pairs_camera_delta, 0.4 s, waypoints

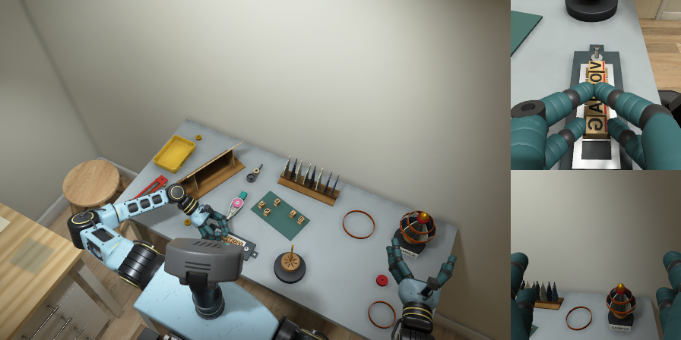R 387 202 976, 30 -71 64, 95 28 -13, 112, tips 19 -66 131, 19 66 131, -19 66 131, -19 -66 131. L -116 224 1476, 73 65 22, -47 71 -53, 0, tips 19 5 131, 19 -9 131, -19 -15 131, -19 17 131. Base. Camera 1366, -1 -60 -80

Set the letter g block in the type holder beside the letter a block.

R: position x=+0 y=+0 z=+0 | L: position x=+0 y=+2 z=+3 rotation rx=+0.1 ry=+0.0 rz=+0.0 thumb thumb_x=+0 thumb_y=-2 thumb_z=+0 index index_x=+0 index_y=+3 index_z=-1 middle middle_x=+0 middle_y=+5 middle_z=-2 ring ring_x=+0 ring_y=-5 ring_z=-2 | base forward=+0 left=+0 turn_left=+0.0
